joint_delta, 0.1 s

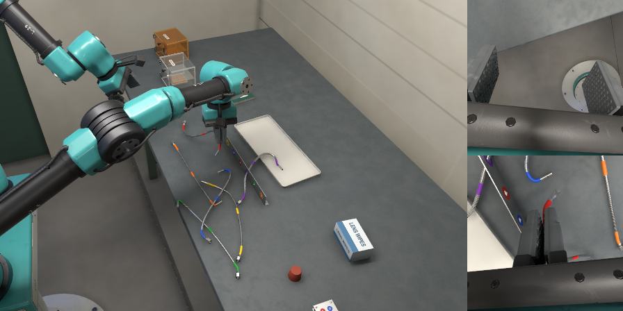R joints -21 64 44 149 -88 122, 732 45 114, -3 -25 -97, -100 9 1, 4. L joints -14 7 138 -69 26 -134, 499 217 194, 48 0 -88, -36 -91 -20, 94. Camera 429 -876 953, 26 68 -69, 95 -32 4

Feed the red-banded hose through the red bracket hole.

R487474525486551372496 L500500500500500500500
